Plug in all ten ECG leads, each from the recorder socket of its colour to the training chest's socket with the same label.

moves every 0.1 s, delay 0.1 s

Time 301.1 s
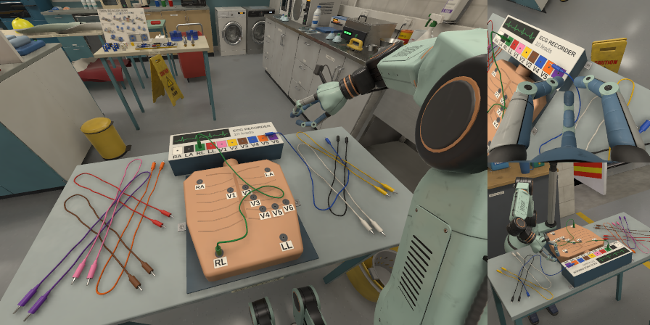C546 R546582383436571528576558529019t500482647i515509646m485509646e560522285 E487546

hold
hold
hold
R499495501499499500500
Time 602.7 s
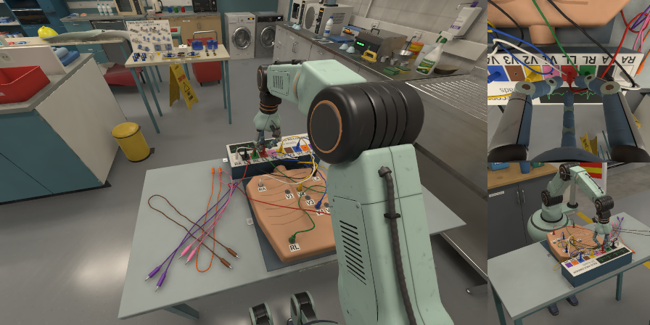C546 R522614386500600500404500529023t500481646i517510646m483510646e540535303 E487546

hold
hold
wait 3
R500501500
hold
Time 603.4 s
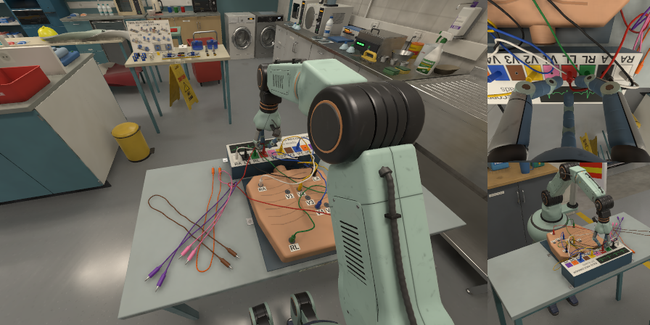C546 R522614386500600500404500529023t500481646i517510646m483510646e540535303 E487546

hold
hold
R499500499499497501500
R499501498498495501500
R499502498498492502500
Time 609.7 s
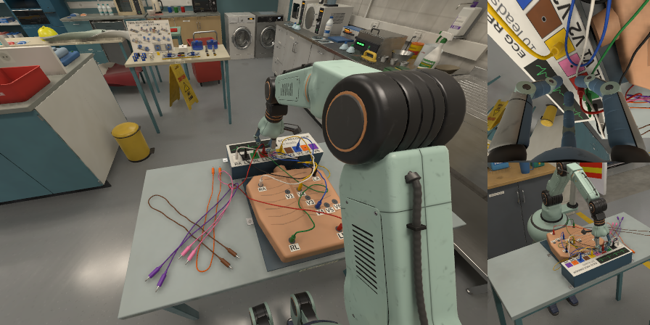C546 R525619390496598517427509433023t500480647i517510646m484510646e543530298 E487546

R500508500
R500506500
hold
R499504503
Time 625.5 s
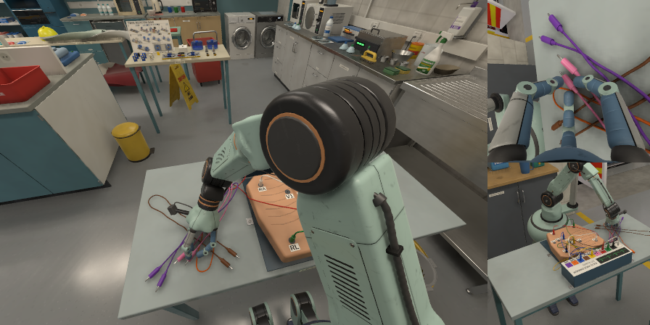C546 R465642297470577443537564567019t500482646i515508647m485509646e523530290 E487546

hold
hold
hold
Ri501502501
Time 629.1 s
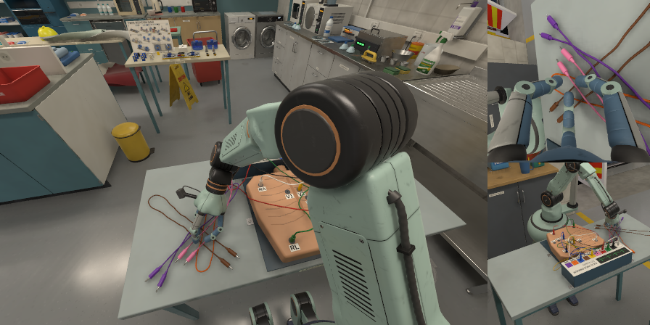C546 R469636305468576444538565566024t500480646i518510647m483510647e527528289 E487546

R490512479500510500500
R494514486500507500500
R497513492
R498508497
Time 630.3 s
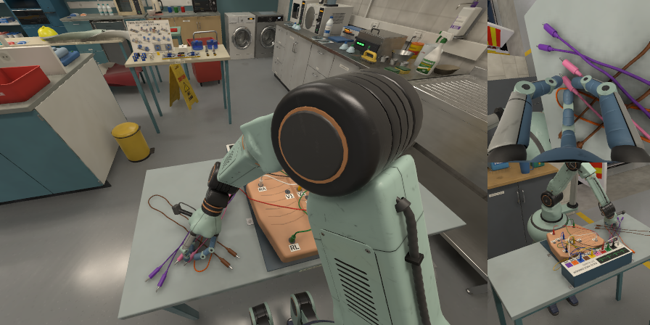C546 R465642296461576449547564561015t500480646i513506646m488506646e525527287 E487546

hold
hold
hold
R500495500
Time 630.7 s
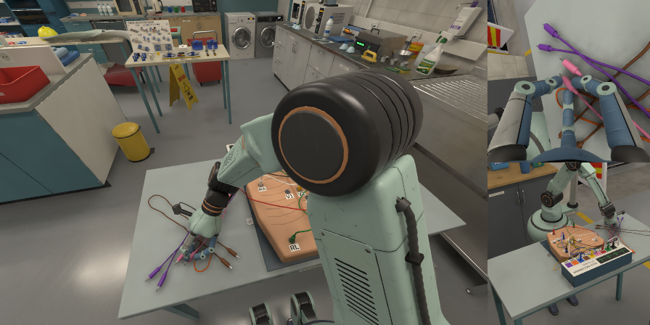C546 R465642296461576449547564561015t500480646i513506646m488506645e525527287 E487546

R500491500
R500493500m503500499
Ri495499498
hold
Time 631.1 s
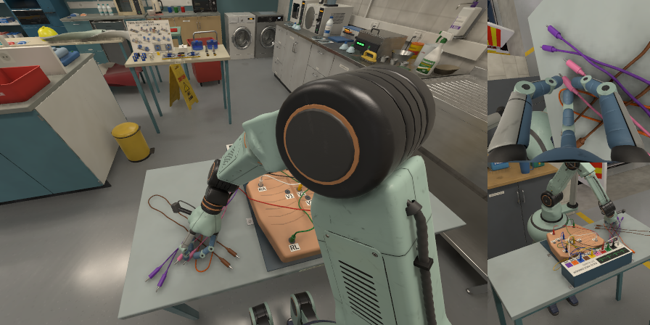C546 R465640296461577449547564561015t500480646i513506646m488506645e526526286 E487546

hold
Ri482491492m518491491
Rm519491490
Ri483493492m518493491
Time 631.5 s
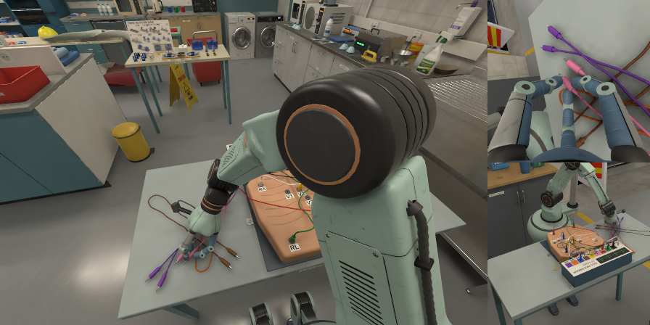C546 R465640296461576449547564561014t500480646i511504645m489504645e526526286 E487546

Ri483498492m517498492
Ri483500493
hold
hold
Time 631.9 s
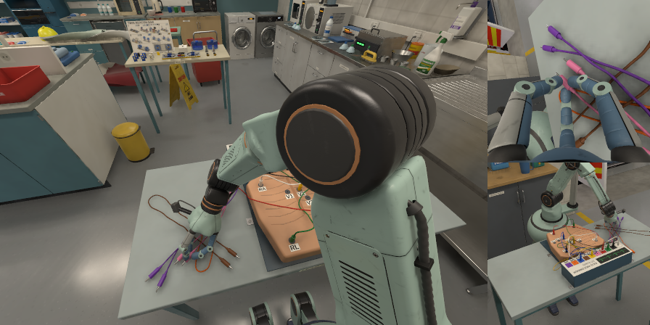C546 R465640296461576449547564561012t500480646i511501646m489500645e526526286 E487546

hold
hold
R501494501
R502487502501499500500
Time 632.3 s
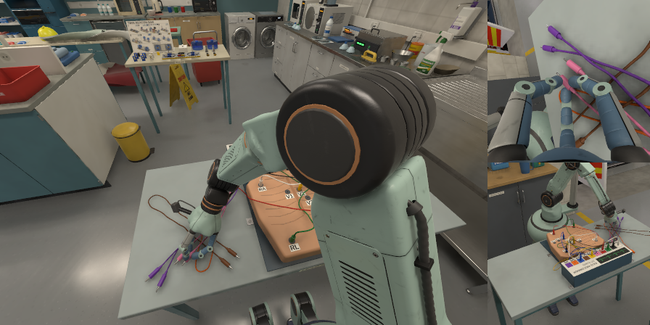C546 R465640296461576449547564561012t500480646i511502646m489501645e526526286 E487546

R505482505503496498500
R508480509506492496500
R511478513508489494500
R514479517510487494500
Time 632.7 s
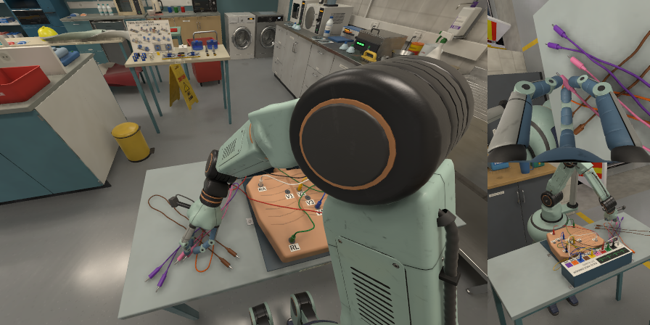C546 R467633298466580450545560566012t500480646i511502646m489501645e529523282 E487546

R516480519511487494500
R517482519511487495500
R518483520511487495500
R518484521511487495500
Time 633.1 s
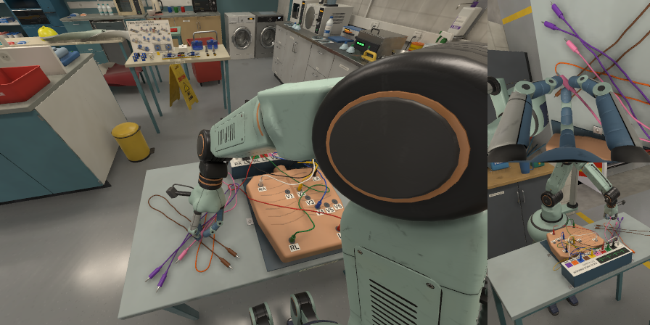C546 R474624306482589459535545582012t500480646i511502646m489501645e532519278 E487546

R518486521512487496500
R520487522512487497500
R520487522512487498500
R520489521512487498500
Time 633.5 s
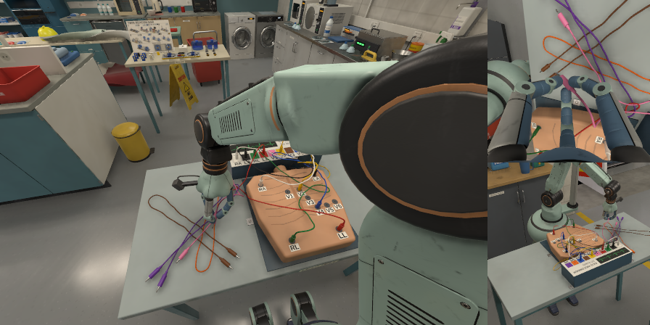C546 R483618316494596473519528594012t500480646i511502646m489501645e536517274 E487546

R520489522513487499500
R520490522513487499500
R521490522513486500500
R521491522512487501500
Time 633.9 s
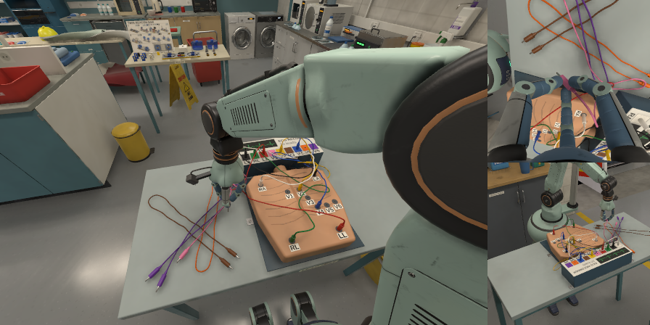C546 R492613326499600491501509600012t500480646i511502646m489501645e540514269 E487546

R522491523512487501500
R522491523513487501500
R522492522513487502500
R522492523512487503500
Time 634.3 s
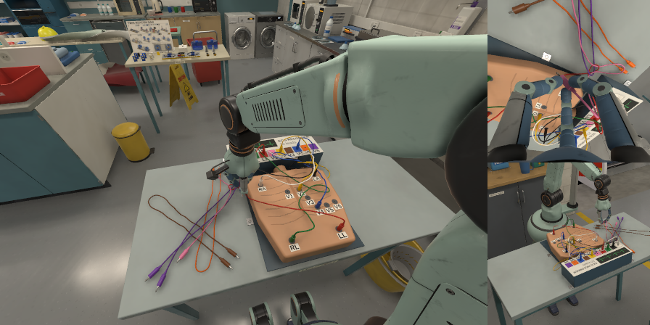C546 R501609337497600509481491598012t500480646i511502646m489501645e545512264 E487546

R522492523512487504500
R522493524512487505500
R522494523511488505500
R521495522510488505500
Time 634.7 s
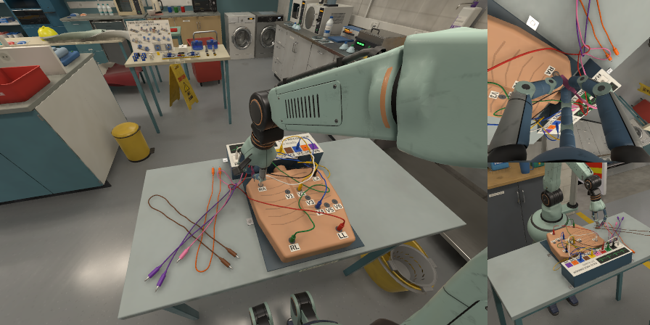C546 R511606347488596525463473589012t500480646i511502646m489501645e549510259 E487546

R519496520510489505500
R518496518509490505500
R517496517508490505500
R516498517507490505500
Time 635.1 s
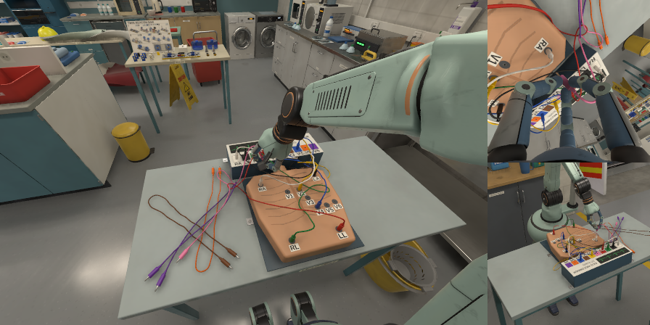C546 R519603356475590535452457577012t500480646i511502646m489501645e550510258 E487546

R517498518507491505500
R517498518508491505500
R518499519508490506500
R519500520508489507500
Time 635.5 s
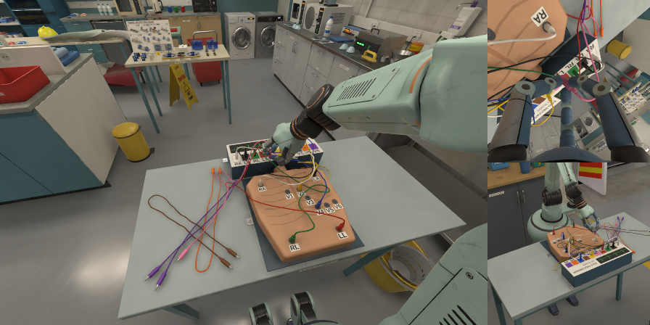C546 R526602364463584539446446564012t500480646i511502646m489501645e550511262 E487546

R519505522508488508500
R518509524508487509500
R513513523507488509500
R506515520506490507500
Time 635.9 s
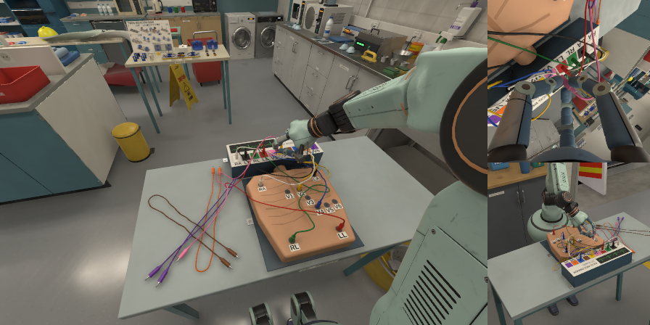C546 R533604374446574540443433548012t500480646i511502646m489501645e553515274 E487546

R499517518504493505500
R496516516502497503500
R495513513501499501500
R495510509
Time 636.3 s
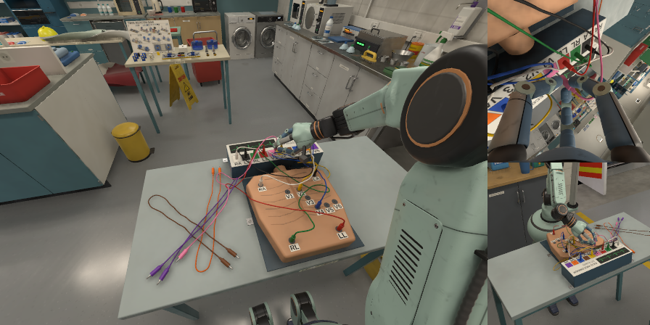C546 R534610382436567538444426538012t500480646i511502646m489501645e557522287 E487546

R497506505
R499504503
hold
hold
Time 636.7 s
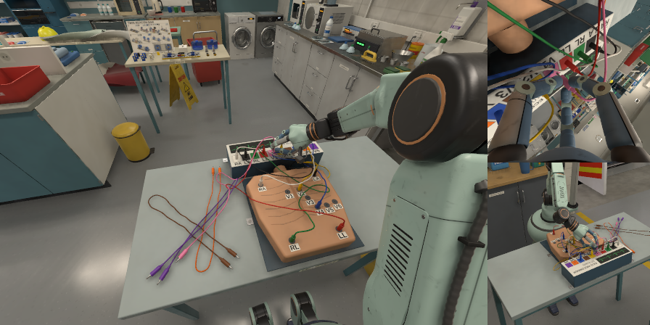C546 R532614385436567538444426537012t500480646i511502646m489501645e557524290 E487546

hold
R500500500
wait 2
R501500502
R502499504
R501500505
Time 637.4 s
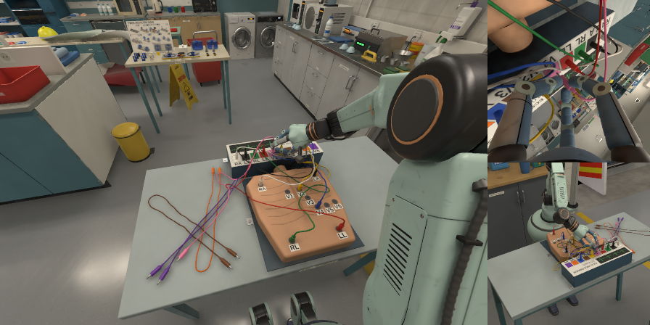C546 R533614385436567538444426537012t500480646i511502646m489501645e557524291 E487546

R499502504
R498504503500500499500
R499505501
R500504500
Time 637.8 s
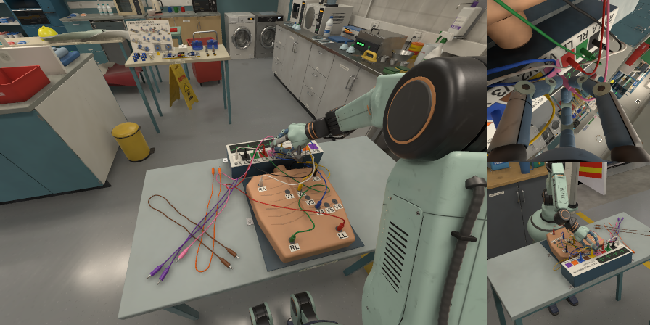C546 R532615387437567538444426537012t500480646i511502646m489501645e557525292 E487546

R501504499
hold
R500502500
R499501502
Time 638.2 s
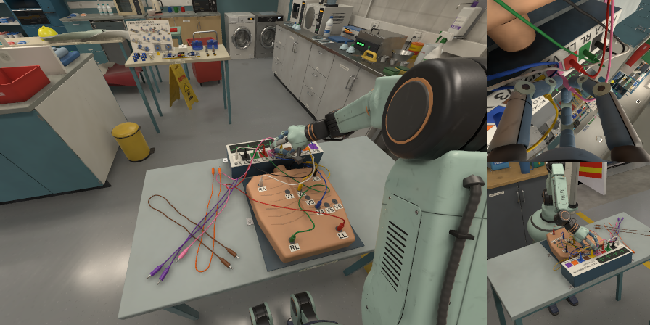C546 R533616387437567538444426537012t500480646i511502646m489501645e557525293 E487546

R498502503
R499503501
R500503499
R501504499
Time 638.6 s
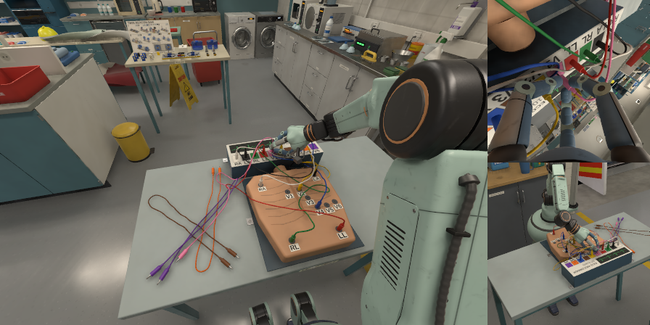C546 R532617387437567538444426537012t500480646i511502646m489501645e557526293 E487546

R501505500
R500506500
R500505500
R500504500
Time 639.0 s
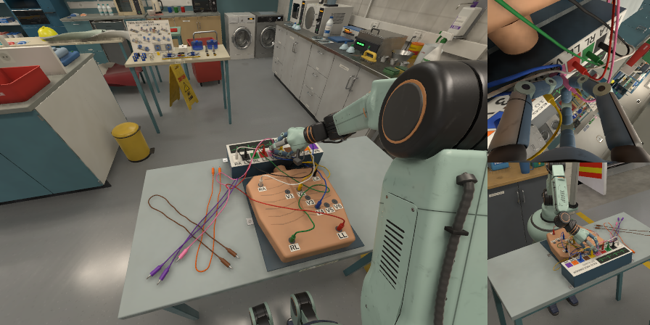C546 R532619387436567538444426537012t500480646i511502646m489501645e558526294 E487546

R500503500500500500500
hold
hold
hold
Ri507508500m492509501
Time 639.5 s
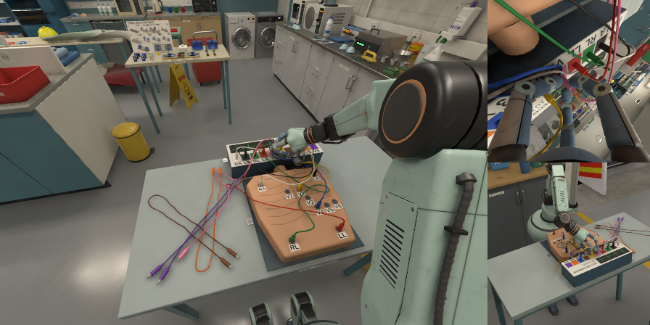C546 R532619387436567538444426537012t500480646i511503647m489502645e558526294 E487546

R500502500499500499500i508510500m490511501
R499500501497500495500i509510499m490511501
R498498501495500491500i505504500m495505501
R498497500493500488500i500499500m501500500
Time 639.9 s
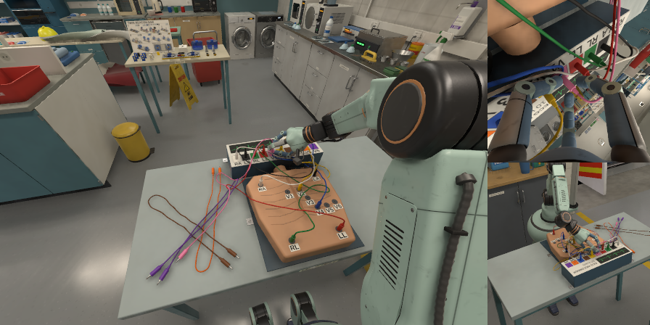C546 R532619387440571536440430539027t500480646i518512646m481512646e557526294 E487546

R498495501492500487500m503497500
R498495502492499486500
R498496502492499486500
R497496502492500486500
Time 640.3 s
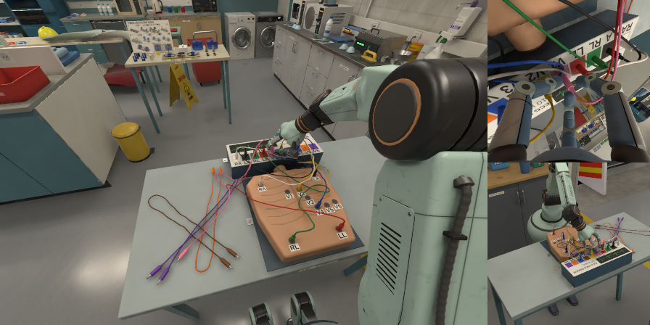C546 R532618387455585527428448546024t500480646i518511646m483510647e554525293 E487546

R497496501491500486500
R498497501491500486500
R498497502492500485500
R498497502492499485500
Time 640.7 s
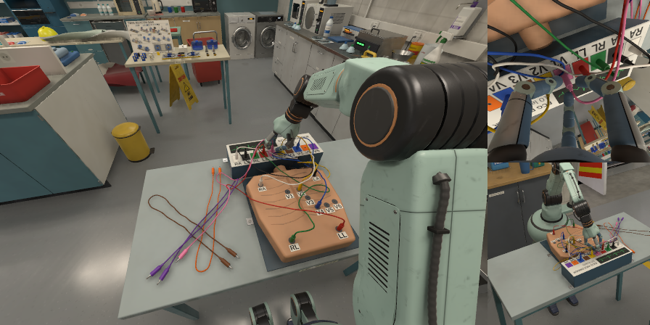C546 R532617388474595515419470551024t500480646i517510646m483510646e550528296 E487546

R498497501491499486500
R498498501493500488500
R498498501494500489500
R499498500496500492500
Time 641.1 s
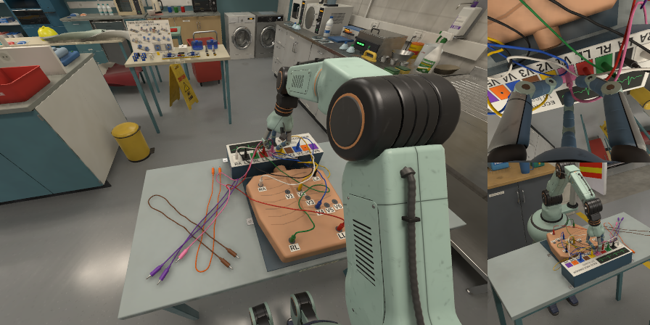C546 R532615388494600504415493553024t500480646i517510646m483510646e546532301 E487546

R499499500497500495500
hold
hold
hold
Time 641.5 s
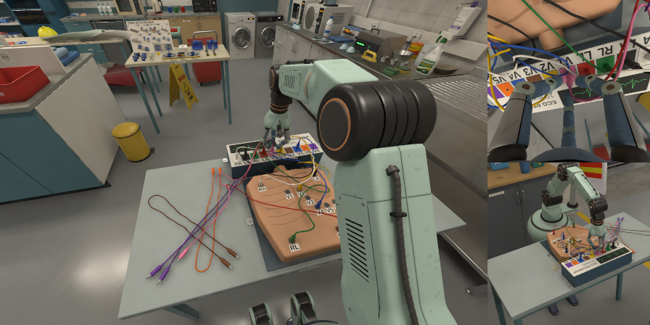C546 R531615388500600501415500553024t500480646i517510646m483510646e543535303 E487546

R500500502t500504500i497498500m504498500
R499500504
R499501503t500504500m504498500
Rt500504500i497498500m504497500
Rt500504500i497498500m504497500
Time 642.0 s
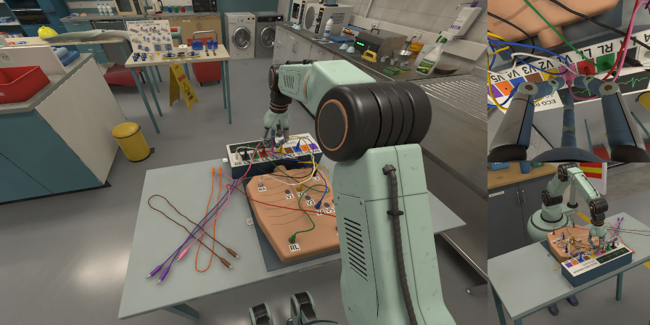C546 R531615389500600500415500553017t500484646i515509646m486508647e543536304 E487546

Rt500504500i497498500m504497500
R501500500t500504500i497498500m505497500
R501500499t500504500i497498500m505498500
R502500498t500504500i496498500m505497499
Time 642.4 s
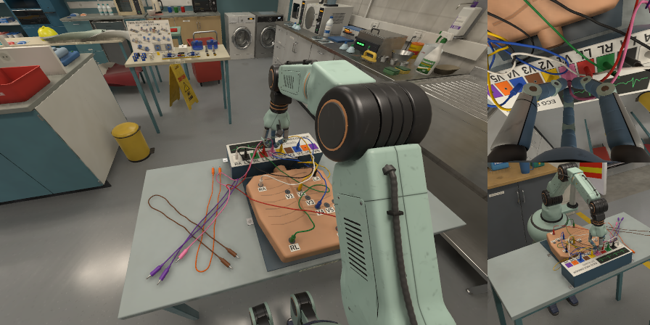C546 R531615389500600501415500553007t500489646i512507646m491505647e543536304 E487546

R502500498499500500500t500505500i496498500
R502501498t500503498i496498498m505497497
Rt500510494i487493492m514492491
R500505500t500516490i480488486m522488485
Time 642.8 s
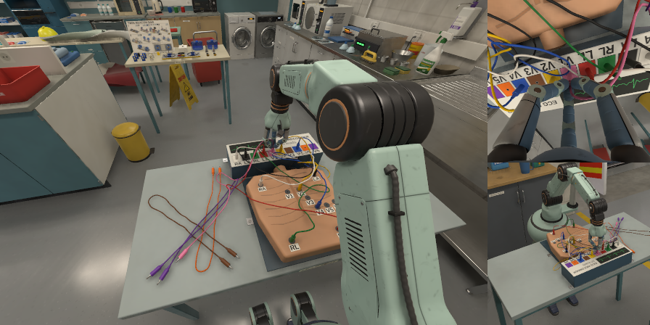C546 R532615388500600500415500553002t500492647i510506647m493504647e544535304 E487546

R499508500t500518490i478487485m523487483
R499511500
R500513500
R500512500
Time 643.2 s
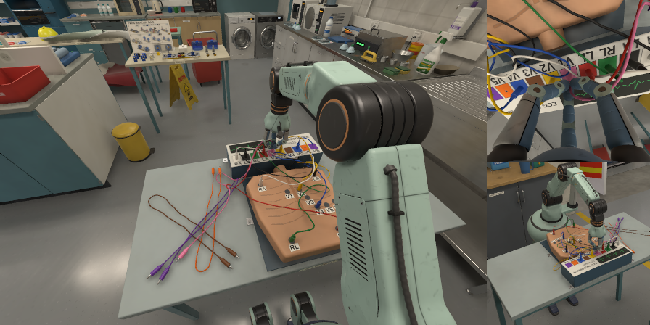C546 R532617388500600500415500553000t500494646i510505646m495503646e543536304 E487546

R500513500
R500514500
R500514499499500500500
hold
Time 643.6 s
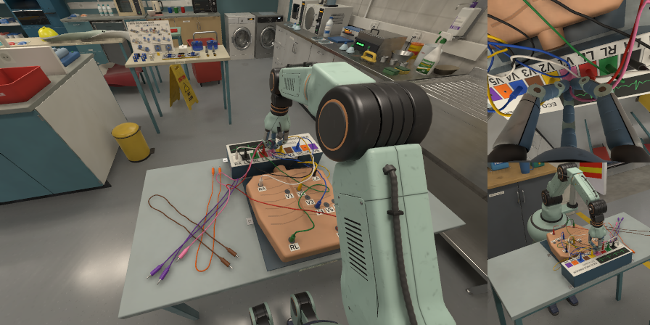C546 R532617389500600501415499553000t500494646i510505646m495503646e543536305 E487546

hold
R500509500
R499505500
R499501500
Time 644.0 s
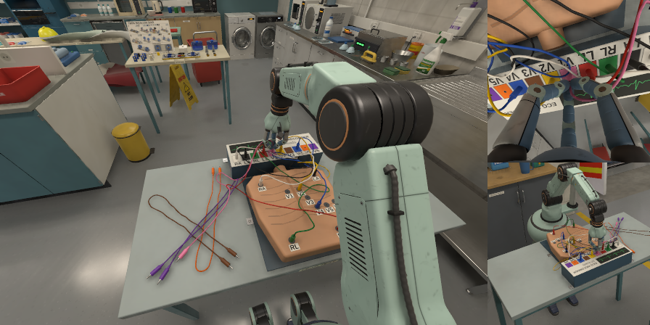C546 R532617389500600500415499553000t500494646i510505646m495503646e544536304 E487546

R499499500
R499499500
hold
hold
Rt500514491i480489487m519489486
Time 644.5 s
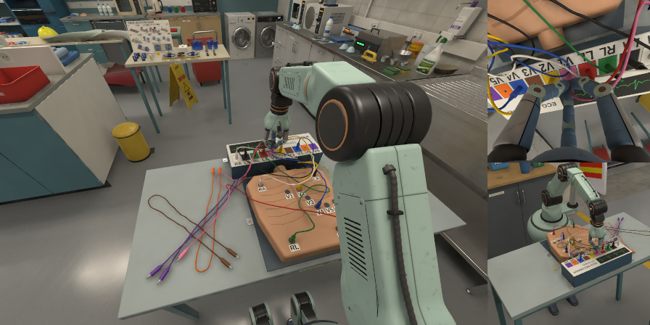C546 R532616388500600500415500553000t500493646i510505646m495502646e543536304 E487546

Rt500504496i490495494m507496494
Rt500492500i503502499m493504499
Rt500488500i507505500m488508500
Rt500488501i508505501m488509501
Rt500493501i506504501m492505502
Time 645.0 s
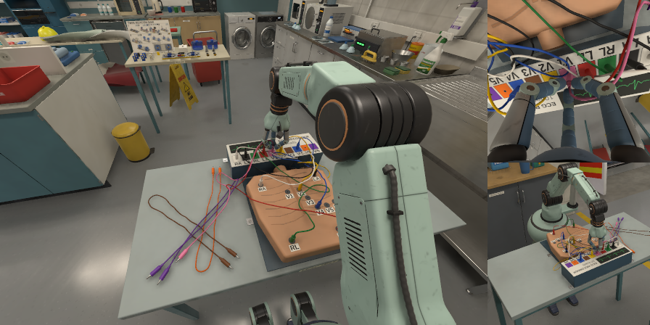C546 R532616388500600500415500553014t500484646i514508646m488507645e543536304 E487546

Rt500498501i502501501m497502501
hold
Rt500501500
R500499500
R500498500
R500496500
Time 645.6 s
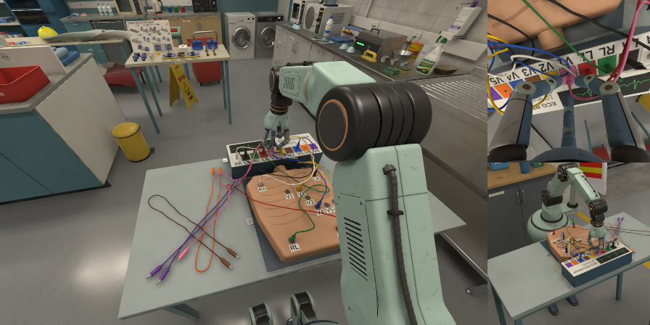C546 R532616388500600500415500553024t500480647i517510647m483510647e544536304 E487546

R500495500
R500496500
R500497500
hold
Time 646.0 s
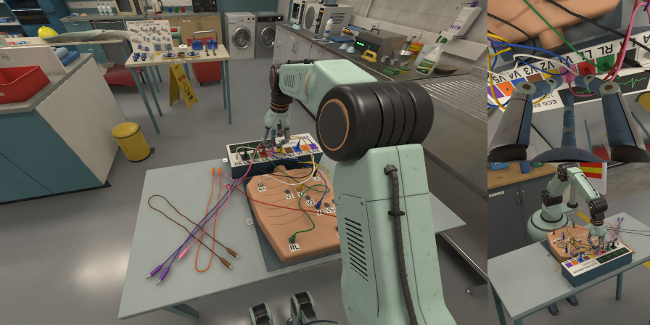C546 R532614388500600500415500553024t500480647i517510647m483510647e544535304 E487546

hold
hold
Rt500503499i496498498m503498499
Rt500506497i492495496m507496496
R500498500t500502499i497498499m503498499
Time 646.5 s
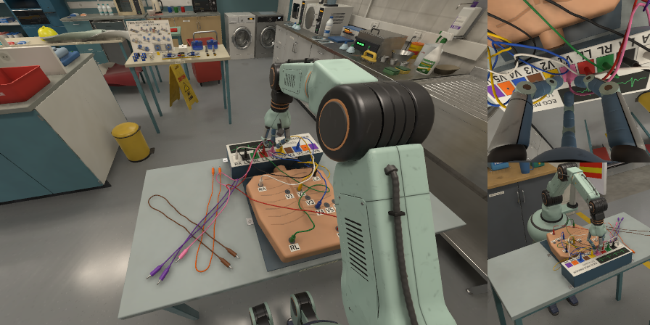C546 R532614388500600500415500553020t500482646i515509646m484509646e544535304 E487546

R500495500t500499501i502501501m499500501
R498488498
R495480494
R489478486499502499500
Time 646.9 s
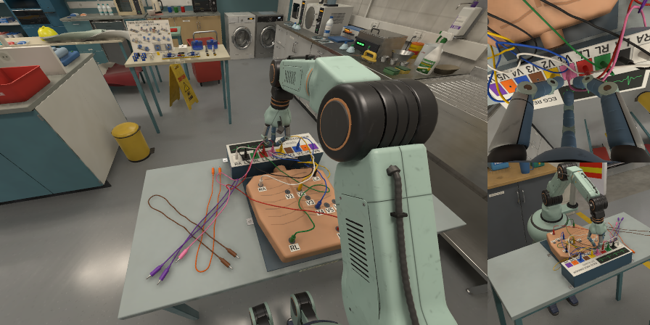C546 R531610388500600500415500553019t500482647i515508646m485508646e544535303 E487546

R481482476498507497500
R476490472497511495500
R474497471495515495500
R476502472494517495500
